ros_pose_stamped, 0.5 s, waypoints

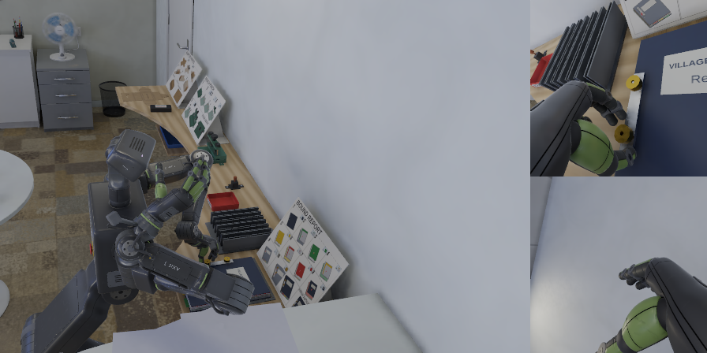R 140 -299 1511, 32 76 56, 75 -56 34, 96, tips 15 -12 123, 21 106 124, 4 106 125, -13 107 122, -28 104 102. L 342 101 851, 0 0 -100, -81 -58 0, 37, tips 15 -21 124, 24 -73 125, 6 -73 125, -10 -41 62, -21 -40 56. Base. Camera -92 -1352 2117, 35 80 -50, 93 -34 10
right_pose: {position: {x: 0.1400, y: -0.2986, z: 1.5114}, orientation: {x: -0.327, y: -0.335, z: -0.821, w: 0.326}}
right_gripper: {position: 0.0960}
right_thumb: {thumb_x: 0.0150, thumb_y: -0.0120, thumb_z: 0.1231}
right_index: {index_x: 0.0211, index_y: 0.1056, index_z: 0.1242}
right_middle: {middle_x: 0.0040, middle_y: 0.1063, middle_z: 0.1253}
right_ring: {ring_x: -0.0125, ring_y: 0.1067, ring_z: 0.1216}
right_little: {little_x: -0.0281, little_y: 0.1044, little_z: 0.1022}
left_pose: {position: {x: 0.3422, y: 0.1006, z: 0.8510}, orientation: {x: -0.890, y: 0.456, z: -0.002, w: 0.001}}
left_gripper: {position: 0.0366}
left_thumb: {thumb_x: 0.0151, thumb_y: -0.0213, thumb_z: 0.1242}
left_index: {index_x: 0.0236, index_y: -0.0728, index_z: 0.1250}
left_middle: {middle_x: 0.0062, middle_y: -0.0730, middle_z: 0.1250}
left_ring: {ring_x: -0.0098, ring_y: -0.0406, ring_z: 0.0622}
left_little: {little_x: -0.0213, little_y: -0.0395, little_z: 0.0560}
base: {forward: 0.0000, left: 0.0000, turn_left: 0.000}

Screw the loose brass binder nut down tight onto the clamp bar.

right_pose: {position: {x: 0.1399, y: -0.2981, z: 1.5114}, orientation: {x: -0.327, y: -0.336, z: -0.821, w: 0.325}}
left_pose: {position: {x: 0.3430, y: 0.1000, z: 0.8522}, orientation: {x: -0.995, y: -0.101, z: -0.004, w: 0.001}}
left_gripper: {position: 0.0360}
left_thumb: {thumb_x: 0.0149, thumb_y: -0.0215, thumb_z: 0.1242}
left_index: {index_x: 0.0235, index_y: -0.0727, index_z: 0.1250}
left_middle: {middle_x: 0.0063, middle_y: -0.0728, middle_z: 0.1249}
left_ring: {ring_x: -0.0098, ring_y: -0.0402, ring_z: 0.0662}
left_little: {little_x: -0.0215, little_y: -0.0396, little_z: 0.0588}
base: {forward: -0.0001, left: 0.0000, turn_left: 0.000}
